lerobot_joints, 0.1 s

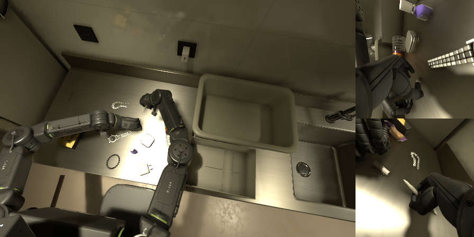R joints 78 17 -89 47 114 -56 -57, 644 -53 799, 0 1 -100, 26 97 1, 0, tips 15 34 90, 16 42 91, 6 38 53, -9 36 47, -18 35 43. L joints 66 32 -81 99 72 -41 -53, 533 -24 816, 55 -15 -82, 27 96 1, 16, tips 13 -19 91, 14 -60 92, 5 -37 62, -8 -34 55, -18 -33 50. Torso joints 632. Base. Camera 251 -253 1666, 38 2 -92, 16 -99 5
{"right_j1.pos": 78.0, "right_j2.pos": 16.8, "right_j3.pos": -88.8, "right_j4.pos": 46.7, "right_j5.pos": 113.9, "right_j6.pos": -55.9, "right_j7.pos": -56.6, "right_grip.pos": 0, "right_thumb_x.pos": 14.6, "right_thumb_y.pos": 33.7, "right_thumb_z.pos": 90.3, "right_index_x.pos": 16.1, "right_index_y.pos": 42.0, "right_index_z.pos": 91.2, "right_middle_x.pos": 5.8, "right_middle_y.pos": 38.3, "right_middle_z.pos": 52.9, "right_ring_x.pos": -8.8, "right_ring_y.pos": 35.7, "right_ring_z.pos": 47.2, "right_little_x.pos": -18.4, "right_little_y.pos": 35.4, "right_little_z.pos": 43.0, "left_j1.pos": 65.9, "left_j2.pos": 31.7, "left_j3.pos": -80.6, "left_j4.pos": 99.0, "left_j5.pos": 71.9, "left_j6.pos": -40.7, "left_j7.pos": -53.2, "left_grip.pos": 20, "left_thumb_x.pos": 13.4, "left_thumb_y.pos": -19.2, "left_thumb_z.pos": 90.6, "left_index_x.pos": 14.0, "left_index_y.pos": -59.5, "left_index_z.pos": 91.8, "left_middle_x.pos": 5.4, "left_middle_y.pos": -36.7, "left_middle_z.pos": 61.9, "left_ring_x.pos": -8.1, "left_ring_y.pos": -33.9, "left_ring_z.pos": 55.1, "left_little_x.pos": -17.7, "left_little_y.pos": -32.8, "left_little_z.pos": 50.2, "t1.pos": 631.7, "forward.pos": 0.0, "left.pos": 0.0, "turn_left.pos": 0.0}

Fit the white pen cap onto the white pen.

{"right_j1.pos": 77.9, "right_j2.pos": 16.6, "right_j3.pos": -89.0, "right_j4.pos": 46.5, "right_j5.pos": 113.7, "right_j6.pos": -56.0, "right_j7.pos": -56.5, "right_grip.pos": 13, "right_thumb_x.pos": 13.6, "right_thumb_y.pos": 20.7, "right_thumb_z.pos": 90.3, "right_index_x.pos": 14.1, "right_index_y.pos": 58.0, "right_index_z.pos": 91.2, "right_middle_x.pos": 4.8, "right_middle_y.pos": 37.3, "right_middle_z.pos": 58.9, "right_ring_x.pos": -8.8, "right_ring_y.pos": 33.7, "right_ring_z.pos": 54.2, "right_little_x.pos": -17.4, "right_little_y.pos": 33.4, "right_little_z.pos": 49.0, "left_j1.pos": 65.9, "left_j2.pos": 31.7, "left_j3.pos": -80.6, "left_j4.pos": 99.0, "left_j5.pos": 71.9, "left_j6.pos": -40.7, "left_j7.pos": -53.2, "left_grip.pos": 20, "left_thumb_x.pos": 13.5, "left_thumb_y.pos": -19.2, "left_thumb_z.pos": 90.5, "left_index_x.pos": 14.0, "left_index_y.pos": -59.6, "left_index_z.pos": 91.7, "left_middle_x.pos": 5.4, "left_middle_y.pos": -36.8, "left_middle_z.pos": 61.7, "left_ring_x.pos": -8.1, "left_ring_y.pos": -33.9, "left_ring_z.pos": 55.2, "left_little_x.pos": -17.5, "left_little_y.pos": -32.8, "left_little_z.pos": 50.3, "t1.pos": 631.7, "forward.pos": 0.0, "left.pos": -0.2, "turn_left.pos": 0.0}
